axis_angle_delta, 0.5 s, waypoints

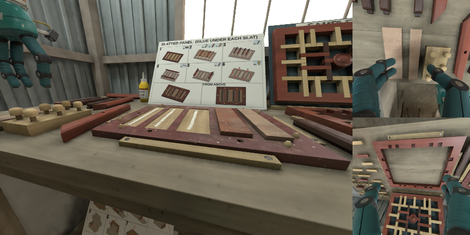R 370 -371 203, 29 -17 -94, 2 99 -17, 126, tips 0 -75 146, 12 74 147, -12 74 147. L 383 432 94, 0 1 -100, 0 -100 -1, 65, tips 0 42 146, 12 -41 147, -12 -40 147. Base. Head 14 17. Camera 181 23 94, 93 23 -30, 25 -97 0

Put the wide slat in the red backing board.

right position: 0.0 0.0 0.0; rotation: -0.80 0.49 -0.33 0.1; index: 0.0 0.0 0.0; middle: 0.0 0.0 0.0
left position: -0.8 5.6 -1.9; rotation: 0.95 -0.19 -0.24 0.3; gripper: 6.5; thumb: 0.0 0.0 0.0; index: 0.0 0.0 0.0; middle: 0.0 0.0 0.0
base: 0.0 0.0 0.0
